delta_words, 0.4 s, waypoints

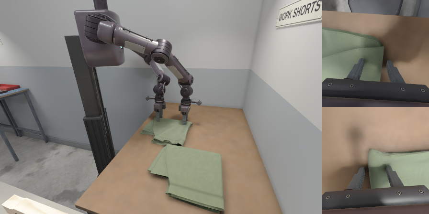R 144 513 897, -4 99 -10, -32 -11 -94, 51. L -30 512 956, -4 99 -10, 32 11 94, 54. Base. Camera 538, -2 40 91, 100 4 0

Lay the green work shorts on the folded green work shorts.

R down 9 L down 8 close 3 B500500500
